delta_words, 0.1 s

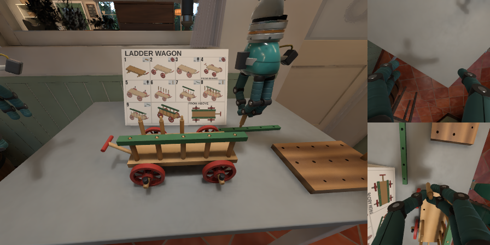R 157 157 277, 4 100 -2, 21 -3 -98, 0, tips 0 -9 145, 12 12 148, -12 2 144. L -396 168 223, 0 100 1, 58 1 -82, 118, tips 0 69 145, 12 -67 147, -12 -67 147. Base. Head -3 36. Camera 1050, 0 58 81, 100 0 0

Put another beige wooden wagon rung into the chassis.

R left 54 up 6 near 2 ccw 8t500508496i500487495m500499500 L down 1 tipaway 0 open 1t500500500i500500500m500500500 E500500
